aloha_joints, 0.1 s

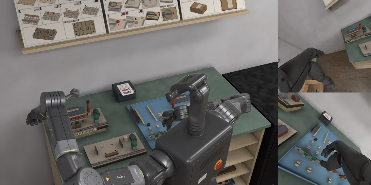R joints 23 67 -50 131 16 -80 85, 372 -306 71, 7 -3 -100, 92 -39 7, 14, tips 15 32 125, 23 61 126, 6 62 125, -10 40 66, -21 39 60. L joints 5 119 25 101 112 -76 23, 381 395 501, 0 0 -100, -100 0 0, 96, tips 15 12 123, 21 -106 124, 4 -106 125, -13 -107 122, -28 -104 102. Torso joints 395. Base. Camera -587 888 1454, 56 -57 -60, -71 -71 1
[0.086, 2.074, 0.435, 1.769, 1.962, -1.325, 0.395, 1.00, 0.015, 0.012, 0.123, 0.021, -0.106, 0.124, 0.004, -0.106, 0.125, -0.013, -0.107, 0.122, -0.028, -0.104, 0.102, 0.399, 1.161, -0.880, 2.287, 0.281, -1.401, 1.476, 0.15, 0.015, 0.032, 0.125, 0.023, 0.061, 0.126, 0.006, 0.062, 0.125, -0.010, 0.040, 0.066, -0.021, 0.039, 0.060, 0.395, 0.000, 0.000, 0.000]

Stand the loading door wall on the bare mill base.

[0.086, 2.074, 0.435, 1.769, 1.962, -1.325, 0.395, 1.00, 0.015, 0.012, 0.123, 0.021, -0.106, 0.124, 0.004, -0.106, 0.125, -0.013, -0.107, 0.122, -0.028, -0.104, 0.102, 0.387, 1.153, -0.888, 2.274, 0.260, -1.388, 1.482, 0.15, 0.015, 0.032, 0.125, 0.023, 0.061, 0.126, 0.006, 0.062, 0.125, -0.010, 0.040, 0.066, -0.021, 0.039, 0.060, 0.395, 0.000, 0.000, 0.000]
